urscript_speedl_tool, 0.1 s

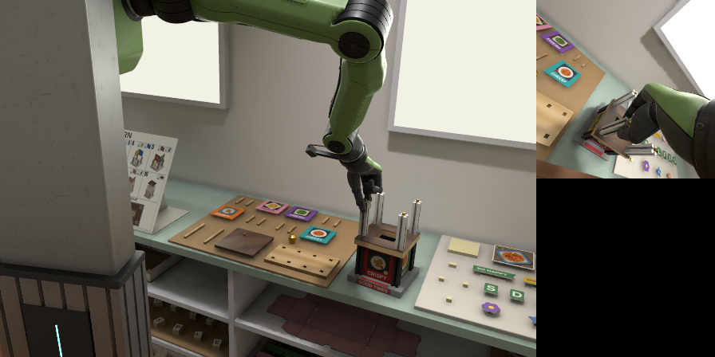R 241 474 1088, 17 98 -14, 57 2 82, 5, tips 14 32 124, 15 61 126, 6 44 68, -10 41 60. Base. Camera 685, 0 35 94, 100 -1 0

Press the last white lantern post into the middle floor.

speedl(in_tool([0.002, 0.001, 0.011, -0.03, 0.03, -0.02]), a=5)
rq_move(255)
set_thumb([0.000, 0.000, 0.000])
set_index([0.000, 0.000, 0.000])
set_middle([0.000, 0.000, 0.000])
set_ring([0.000, 0.000, 0.000])
set_base([0.000, 0.000, 0.00])
